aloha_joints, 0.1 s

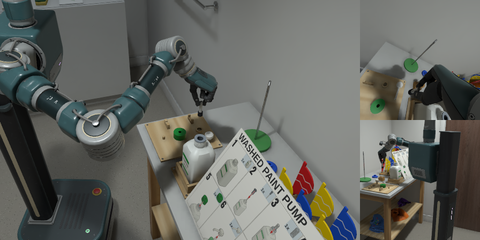R joints 80 39 -69 103 55 -86 55, 599 -79 201, 0 0 -100, 100 7 0, 0, tips 15 34 124, 16 54 126, 6 44 64, -10 41 57, -22 41 52. Torso joints 616. Base. Camera 499 -914 816, 3 77 -64, 100 -1 4
[1.404, 0.678, -1.204, 1.806, 0.959, -1.494, 0.962, 0.00, 0.015, 0.034, 0.124, 0.016, 0.054, 0.126, 0.006, 0.044, 0.064, -0.010, 0.041, 0.057, -0.022, 0.041, 0.052, 0.616, 0.000, 0.000, 0.000]

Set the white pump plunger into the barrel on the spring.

[1.427, 0.778, -1.150, 1.826, 1.036, -1.505, 0.877, 0.00, 0.016, 0.047, 0.120, 0.018, 0.040, 0.121, 0.006, 0.044, 0.063, -0.010, 0.042, 0.056, -0.022, 0.041, 0.051, 0.616, 0.000, 0.000, 0.000]
